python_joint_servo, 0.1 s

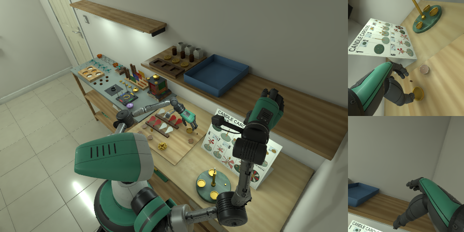R joints 128 39 -19 73 62 -96 25, 465 -302 676, 63 44 -64, 73 -4 68, 96, tips 15 -12 123, 21 106 124, 4 106 125, -13 107 122, -28 104 102. L joints 96 48 -79 78 109 -67 -55, 614 183 96, 16 4 -99, -19 98 1, 50, tips 15 -14 124, 24 -79 125, 6 -79 125, -10 -40 66, -21 -39 60. Torso joints 193. Base. Camera -23 -514 1133, 43 58 -70, 75 -66 -9
right.servo_j([2.226, 0.684, -0.334, 1.281, 1.090, -1.678, 0.430])
right.gripper.move(0.096)
right.move_thumb(0.015, -0.012, 0.123)
right.move_index(0.021, 0.106, 0.124)
right.move_middle(0.004, 0.106, 0.125)
right.move_ring(-0.013, 0.107, 0.122)
right.move_little(-0.028, 0.104, 0.102)
left.servo_j([1.677, 0.835, -1.371, 1.369, 1.894, -1.174, -0.966])
left.gripper.move(0.050)
left.move_thumb(0.015, -0.014, 0.124)
left.move_index(0.024, -0.079, 0.125)
left.move_middle(0.006, -0.079, 0.125)
left.move_ring(-0.010, -0.040, 0.066)
left.move_little(-0.021, -0.039, 0.060)
torso.move(0.193)
base.move(0.000, 0.000, 0.000)

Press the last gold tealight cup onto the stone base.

left.servo_j([1.633, 0.824, -1.361, 1.291, 1.900, -1.166, -1.066])
left.move_thumb(0.015, -0.014, 0.125)
left.move_index(0.024, -0.080, 0.125)
left.move_ring(-0.010, -0.040, 0.065)
left.move_little(-0.021, -0.039, 0.059)
